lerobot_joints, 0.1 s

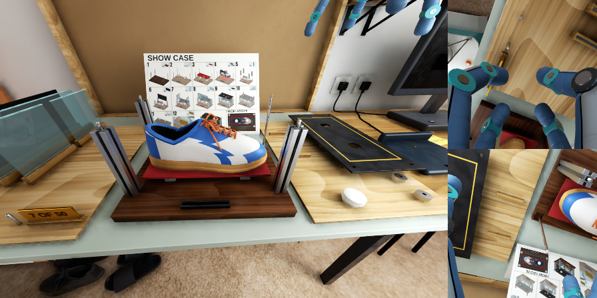R joints 71 85 -46 122 107 -101 11, 362 -333 312, 1 0 -100, 69 73 1, 126, tips 0 -71 123, 96 0 108, 0 71 123, -96 0 109. L joints 89 68 -88 103 -81 77 106, 465 289 194, 0 0 -100, 58 81 0, 38, tips 0 26 123, 25 0 123, 0 -26 123, -26 0 123. Torso joints 438. Base. Head -21 34. Camera 159 -31 288, 77 -29 -57, -35 -94 0
{"right_j1.pos": 70.8, "right_j2.pos": 84.7, "right_j3.pos": -45.6, "right_j4.pos": 122.5, "right_j5.pos": 106.9, "right_j6.pos": -100.7, "right_j7.pos": 10.6, "right_grip.pos": 100, "right_thumb_x.pos": 0.0, "right_thumb_y.pos": -71.2, "right_thumb_z.pos": 123.3, "right_index_x.pos": 96.2, "right_index_y.pos": 0.0, "right_index_z.pos": 108.3, "right_middle_x.pos": 0.0, "right_middle_y.pos": 70.7, "right_middle_z.pos": 123.3, "right_ring_x.pos": -95.9, "right_ring_y.pos": 0.0, "right_ring_z.pos": 108.7, "left_j1.pos": 88.5, "left_j2.pos": 68.0, "left_j3.pos": -87.6, "left_j4.pos": 103.2, "left_j5.pos": -81.1, "left_j6.pos": 76.8, "left_j7.pos": 106.0, "left_grip.pos": 30, "left_thumb_x.pos": 0.0, "left_thumb_y.pos": 25.7, "left_thumb_z.pos": 123.2, "left_index_x.pos": 25.5, "left_index_y.pos": 0.0, "left_index_z.pos": 122.8, "left_middle_x.pos": 0.0, "left_middle_y.pos": -25.9, "left_middle_z.pos": 123.3, "left_ring_x.pos": -25.8, "left_ring_y.pos": 0.0, "left_ring_z.pos": 123.1, "t1.pos": 437.5, "forward.pos": 0.0, "left.pos": 0.0, "turn_left.pos": 0.0, "pan.pos": -20.5, "tilt.pos": 34.5}

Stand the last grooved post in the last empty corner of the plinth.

{"right_j1.pos": 70.8, "right_j2.pos": 84.7, "right_j3.pos": -45.6, "right_j4.pos": 122.5, "right_j5.pos": 106.9, "right_j6.pos": -100.7, "right_j7.pos": 10.6, "right_grip.pos": 100, "right_thumb_x.pos": 0.0, "right_thumb_y.pos": -71.2, "right_thumb_z.pos": 123.3, "right_index_x.pos": 95.8, "right_index_y.pos": 0.0, "right_index_z.pos": 108.6, "right_middle_x.pos": 0.0, "right_middle_y.pos": 70.6, "right_middle_z.pos": 123.4, "right_ring_x.pos": -95.3, "right_ring_y.pos": 0.0, "right_ring_z.pos": 109.4, "left_j1.pos": 86.5, "left_j2.pos": 72.8, "left_j3.pos": -87.8, "left_j4.pos": 99.9, "left_j5.pos": -80.5, "left_j6.pos": 76.6, "left_j7.pos": 103.5, "left_grip.pos": 30, "left_thumb_x.pos": 0.0, "left_thumb_y.pos": 25.7, "left_thumb_z.pos": 123.3, "left_index_x.pos": 25.3, "left_index_y.pos": 0.0, "left_index_z.pos": 122.9, "left_middle_x.pos": 0.0, "left_middle_y.pos": -25.8, "left_middle_z.pos": 123.3, "left_ring_x.pos": -26.2, "left_ring_y.pos": 0.0, "left_ring_z.pos": 122.7, "t1.pos": 437.6, "forward.pos": 0.0, "left.pos": 0.0, "turn_left.pos": 0.0, "pan.pos": -20.5, "tilt.pos": 34.4}
